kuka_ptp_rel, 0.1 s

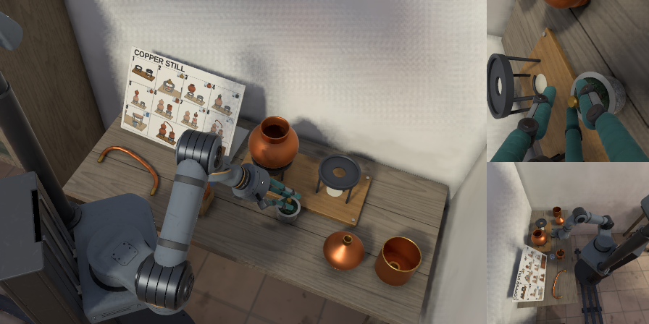R joints 54 -111 55 105 -108 50 -9, 566 144 813, 73 -13 -67, -48 -79 -38, 32. Torso joints 708. Base. Camera 171 -600 2121, 18 57 -80, 95 -30 1

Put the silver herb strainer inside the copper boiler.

GRIP(11.5)
